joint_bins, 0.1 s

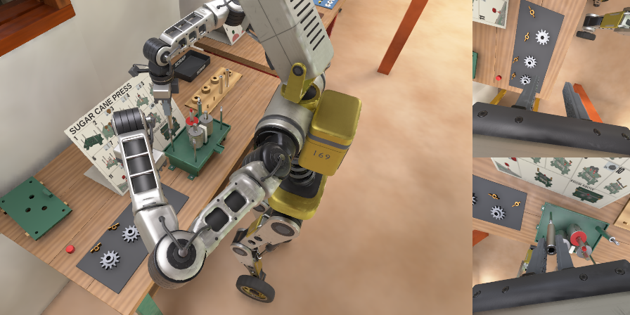R joints 114 3 -106 79 -63 81 45, 434 49 286, 0 0 -100, 43 -90 0, 16. L joints 122 78 -102 123 -74 102 -44, 330 319 307, 0 0 -100, -100 1 0, 42. Torso joints 454. Base. Camera -20 646 975, 20 -58 -79, -92 -38 5

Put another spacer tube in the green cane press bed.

128 128 128 129 127 127 129 0 128 128 128 128 128 128 128 97 128 128 128 128
